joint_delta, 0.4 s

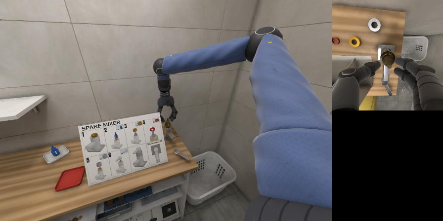R joints 129 46 -131 104 -77 20 -120, 750 -400 166, -1 -8 -100, -17 -98 8, 36, tips 0 -30 177, 15 28 178, -15 28 178. Torso joints 572. Base. Camera 135 -51 616, 77 -43 -48, -49 -87 0

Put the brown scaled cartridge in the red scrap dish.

R487504499506511482503492t500505499i500497500m500498500 B500500500
